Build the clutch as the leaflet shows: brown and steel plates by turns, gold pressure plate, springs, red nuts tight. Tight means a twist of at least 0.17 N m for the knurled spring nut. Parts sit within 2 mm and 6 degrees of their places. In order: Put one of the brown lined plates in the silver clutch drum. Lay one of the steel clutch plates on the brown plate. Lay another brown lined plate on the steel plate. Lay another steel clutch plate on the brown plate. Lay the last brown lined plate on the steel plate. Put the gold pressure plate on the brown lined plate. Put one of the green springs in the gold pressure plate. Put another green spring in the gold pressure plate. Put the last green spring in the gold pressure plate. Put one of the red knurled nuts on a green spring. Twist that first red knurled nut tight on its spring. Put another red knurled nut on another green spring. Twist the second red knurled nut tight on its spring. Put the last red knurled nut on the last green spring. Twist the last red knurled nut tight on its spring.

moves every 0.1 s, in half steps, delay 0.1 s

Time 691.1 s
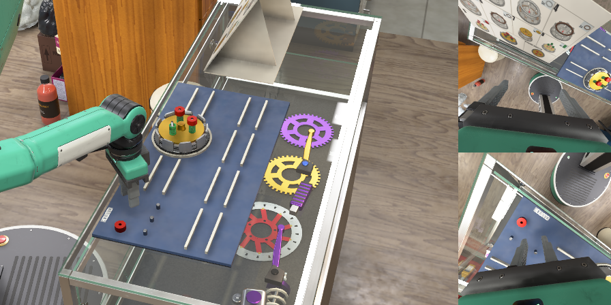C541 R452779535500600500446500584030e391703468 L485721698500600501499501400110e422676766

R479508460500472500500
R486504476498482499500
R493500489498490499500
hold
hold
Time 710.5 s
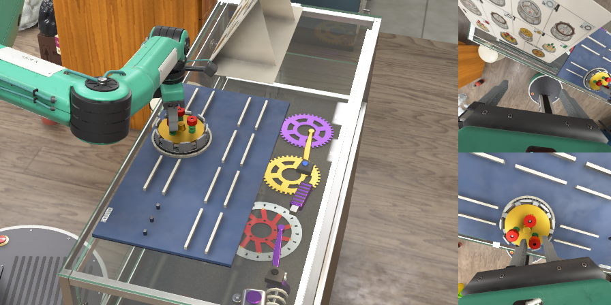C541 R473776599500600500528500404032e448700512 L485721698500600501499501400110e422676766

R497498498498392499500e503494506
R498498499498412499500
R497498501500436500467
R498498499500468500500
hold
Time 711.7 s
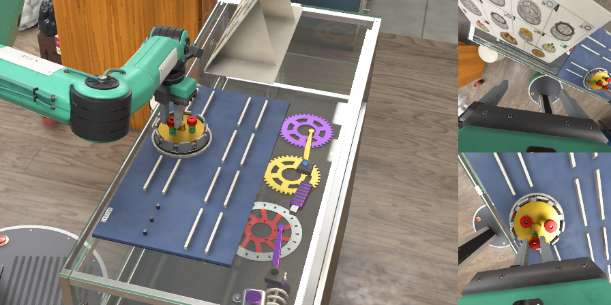C541 R473776600500600500587500450022e448699512 L485721698500600501499501400110e422676766

R498498499500590500500e502500504
R498498499500602500500 Le506502497
R498498499500608500500
R498498499500608500500e499504497
R498498499502610501500
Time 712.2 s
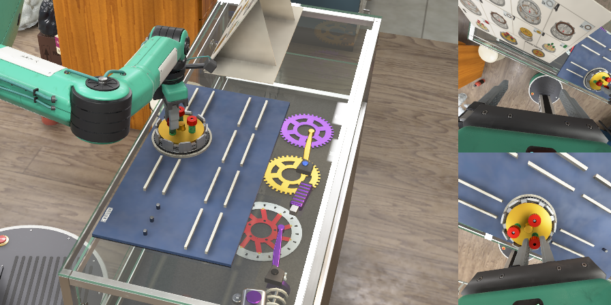C541 R473776600500600500525500403022e448700512 L485721698499600501499501400110e422676766

R498498499501610498500
R498498499501610498500e499504497
R498498499502610501500
R498498499502610501500
R498498499500610500500e501504498
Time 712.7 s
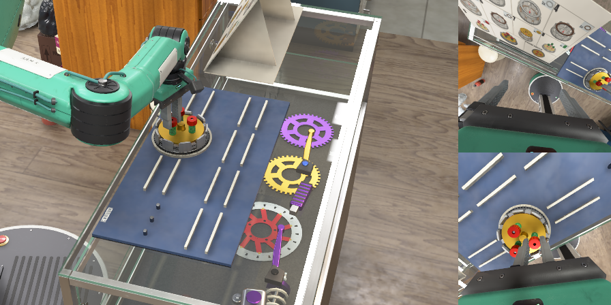C541 R473776600500600500424500435022e448702512 L485721698500600501499501400110e422676766

R498498499500608500500
R498498499500608500500
R497498498500610500500e499504497
R497498498500610500500
R497498498500610500500
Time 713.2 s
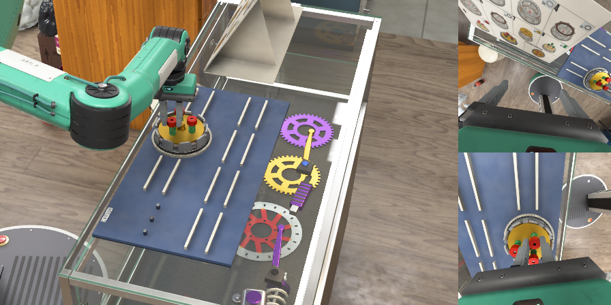C541 R473776600500600500405500531022e448703512 L485721698500600501500501400110e422676766

R497498498500610500500e502502504
R498498499500610500500
R498498499500608500500
R498498499500608500500
R497498498500610500500
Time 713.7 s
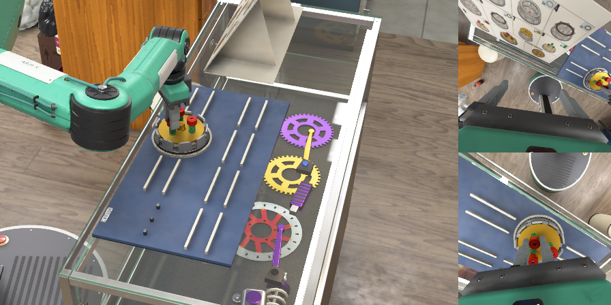C541 R473776600500600500467500594022e448704512 L485721698500600501500501400110e422677766

R497498498502610501500e501504503
R497498498502610501500
R498498499500610500500
R498498499500610500500
R498498499500610500500
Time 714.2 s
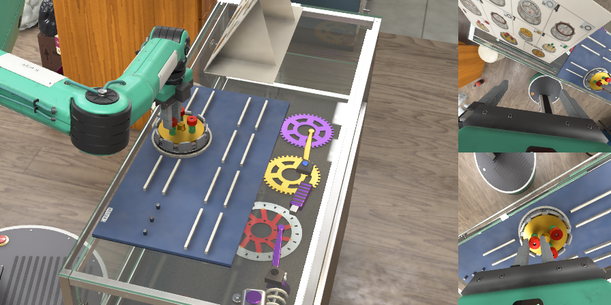C541 R473776600500600500571500570022e447706511 L485721698500600501500501400110e422677766

R498498499500606500500e500504500
R497498498500586500500
R498498499500558500511
R498498499500510500500
R497498498501464498500
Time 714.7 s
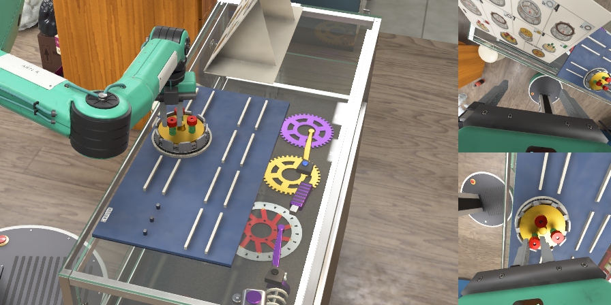C541 R473776600500600500600500503033e447707511 L485721698500600501499501400110e422676766

R497498498500424500500
R498498499500400500500e502492504
R498500499500390500500
R498500499500390500500
R497498498500388500500
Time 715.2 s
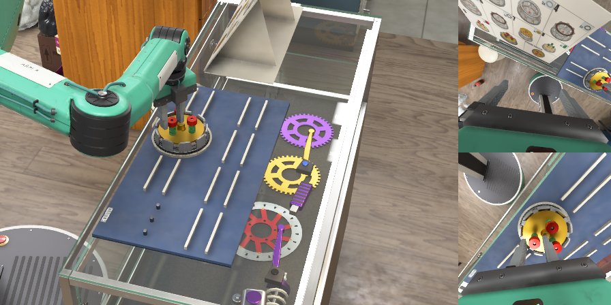C541 R473776600500600500574500567033e447706511 L485721698500600501499501400110e422676766

R498498499501388498500e502488504
R498498499501388498500
R498498499500388500500
R497498498498390499500
R497498498500390500500
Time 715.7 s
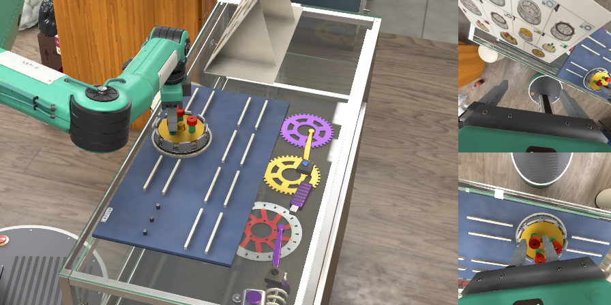C541 R473776599500600500470500595033e447704512 L485721698500600501499501400110e422676766

R498498499500388500500
R498498499501388498500e502490504
R498498499501388498500
R498498499500388500500
R498498499500390500500
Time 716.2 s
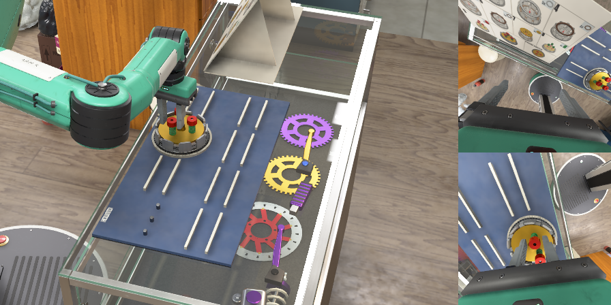C541 R473776599500600500402500522033e448702512 L485721698500600501499501400110e422676766

R497500498500390500500
R497500498500388500500e502496504
R498498499498388499500
R498498499500390500500
R498498499500388500500
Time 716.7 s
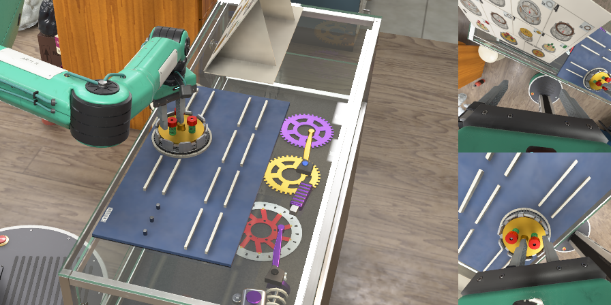C541 R473776599500600500424500435033e448701512 L485721698500600501499501400110e422676766

R498498499500388500500e501492503 Le505500496
R498498499500390500500
R497498498500390500500
R497498498500388500500
R497498498500388500500
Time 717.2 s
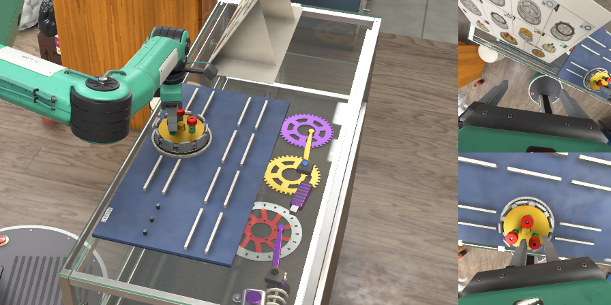C541 R473776599500600500528500404033e448700512 L485721698500600501499501400110e422676766

R498500499500392500500e502492504
R498500499501412498500
R498498499501438498467
R498498499498468499500
R498498499498492499500
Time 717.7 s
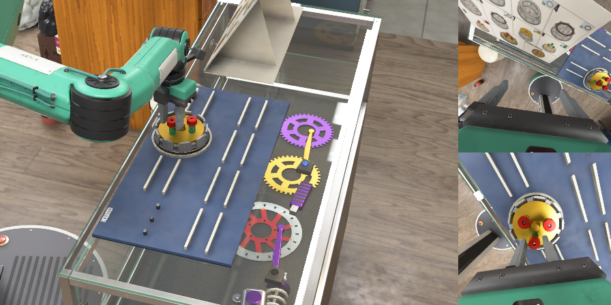C541 R473776599500600501586500450025e448699512 L485721698500600501499501400110e422676766

R498498499
hold
hold
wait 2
R498498499500532500500
R498498499500566500500
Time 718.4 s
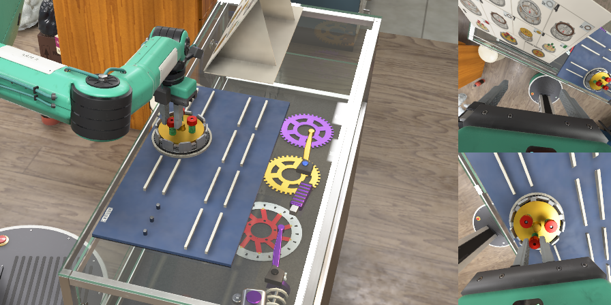C541 R473776599500600500588500453022e448699513 L485721698500600501499501400110e422676766

R498498499500590500500
R498498499500602500500e499502497
R498498499501608498500
R498498499501610498500
R498498499502610501500e499504497
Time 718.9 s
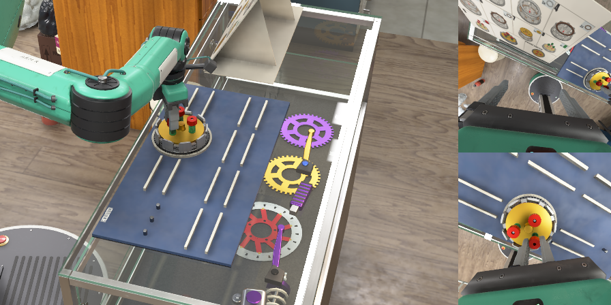C541 R473776599500600500526500403022e448700513 L485721698500600501500501400110e422677766

R498498499502610501500
R498498499501610498500
R498498499501610498500
R498498499500610500500e501504498
R499498497500610500500
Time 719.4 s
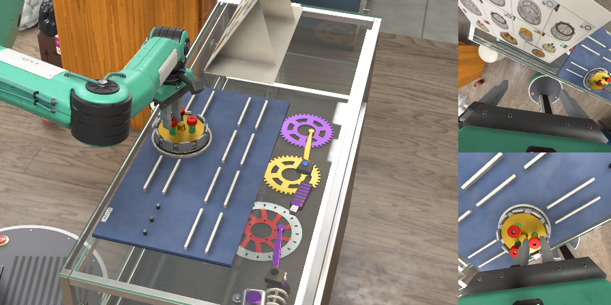C541 R473776600500600500424500435022e448702512 L485721698500600501499501400110e422676766

R499498497500610500500
R498498496500610500500e502502501
R498498496500608500500
R497498498500608500500
R497498498500610500500
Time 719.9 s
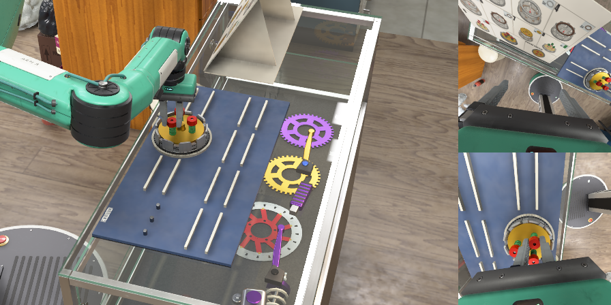C541 R473776600500600500405500531022e448703512 L485721699500600501500501400110e422676766

R497498498500610500500e499504497
R497498498501610498500
R497498498500610500500
R497498498500610500500e499506497
R497498498500610500500
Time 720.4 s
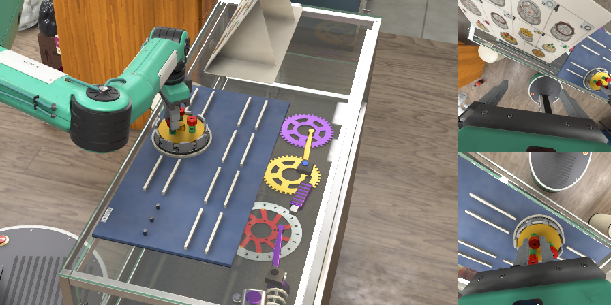C541 R473776600500600500478500597022e447704512 L485721698500600501499501400110e422675766

R497498498500608500500
R497498498502608501500e500506500
R497498498502610501500
R497498498500610500500
R497498498500610500500e500506500
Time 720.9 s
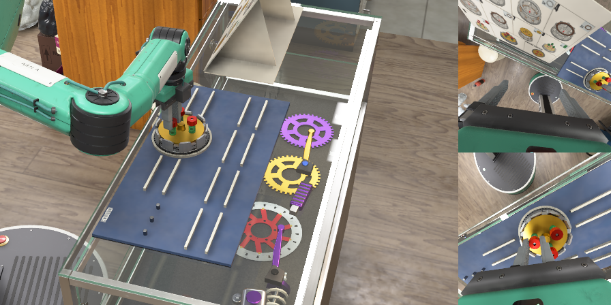C541 R473776599500600500564500577022e447706511 L485721699499600501500501400110e422676766

R497498498500606500500
R498498499500586500500
R498498499500560500511
R498498499500512500500
R498498499500464500500
